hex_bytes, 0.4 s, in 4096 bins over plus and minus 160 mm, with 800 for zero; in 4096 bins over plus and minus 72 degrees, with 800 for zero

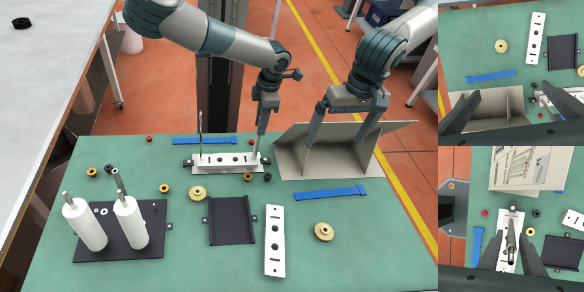R 163 647 678, 0 100 0, 7 0 -100, 34. L 323 524 503, 0 100 1, -99 0 -11, 128. Base. Camera 1602, 3 74 67, 100 -4 0

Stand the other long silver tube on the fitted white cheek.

7EA80A429800800800BBD8BDA0CC497FC806742500800800800
